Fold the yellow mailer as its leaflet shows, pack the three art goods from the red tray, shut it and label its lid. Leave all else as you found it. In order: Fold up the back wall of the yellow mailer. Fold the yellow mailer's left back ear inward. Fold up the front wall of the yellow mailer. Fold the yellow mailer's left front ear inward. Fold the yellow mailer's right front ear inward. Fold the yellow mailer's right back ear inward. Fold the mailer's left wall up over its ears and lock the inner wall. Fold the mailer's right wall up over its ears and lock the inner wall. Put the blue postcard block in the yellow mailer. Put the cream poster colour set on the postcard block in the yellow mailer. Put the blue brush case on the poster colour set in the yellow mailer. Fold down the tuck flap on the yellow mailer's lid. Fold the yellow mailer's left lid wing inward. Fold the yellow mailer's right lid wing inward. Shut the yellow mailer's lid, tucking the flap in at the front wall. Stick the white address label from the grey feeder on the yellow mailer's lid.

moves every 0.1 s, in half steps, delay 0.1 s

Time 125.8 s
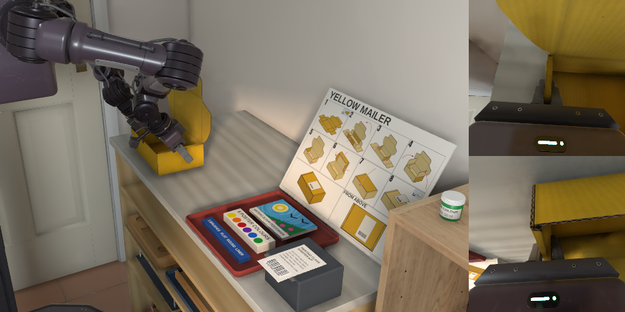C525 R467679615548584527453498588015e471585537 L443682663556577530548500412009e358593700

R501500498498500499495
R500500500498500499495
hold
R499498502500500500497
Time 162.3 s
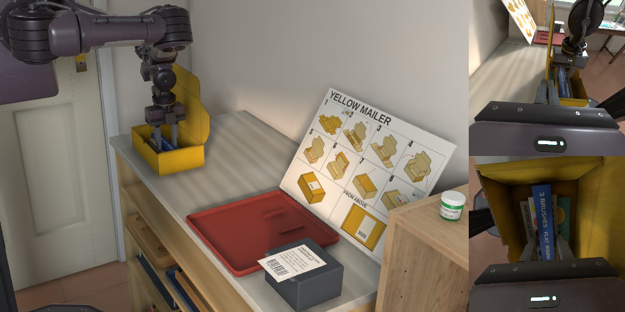C525 R449678635500600500587500549039e463574570 L450647671543542420412499452002e349581705

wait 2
L499498497500500500507
hold
L500498496
hold
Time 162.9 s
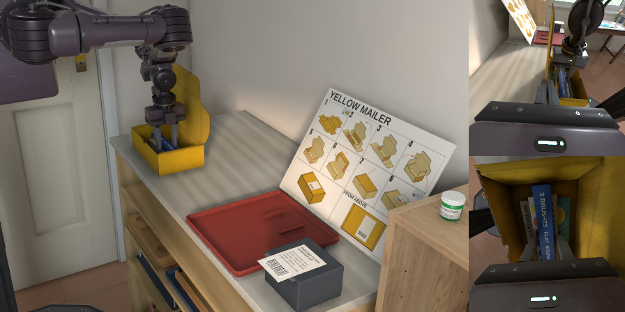C525 R449678635500600500587500549039e463574570 L450647671543542420412499452002e349581705

hold
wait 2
R497470497e500478500
R495438496
R493412495
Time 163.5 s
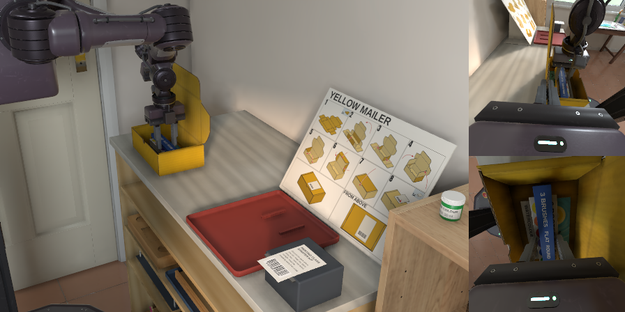C525 R449676635500600500587500549039e463572570 L450647671543542420412499452002e349580705

R491396496502500501486
R493380506509500504500e507424473
R493376512516500509474e507420462
R492374514519500512500e508438454
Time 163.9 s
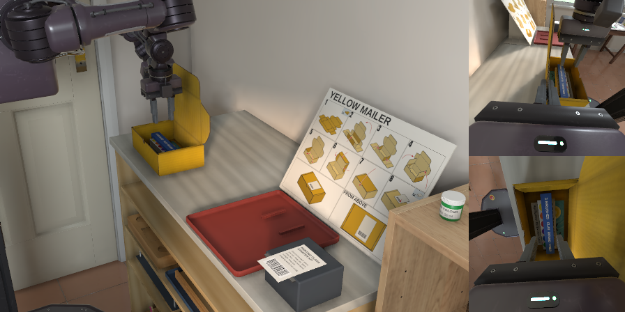C525 R448650636498600505587499549031e466554563 L450647670543542420412499452002e349580705

R493374517519500512476e505450457
R498378525519500512500e500460468
R508388540519500512500e494464483
R534420566e480474527
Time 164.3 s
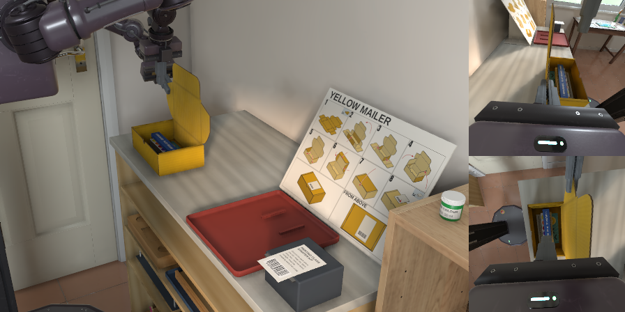C525 R447626640491598518587499549000e467546555 L450647670543542420412499452002e349580705

R556458585e466486573
R559494589e459502589
R553518576e461514579
R530544538e480526548
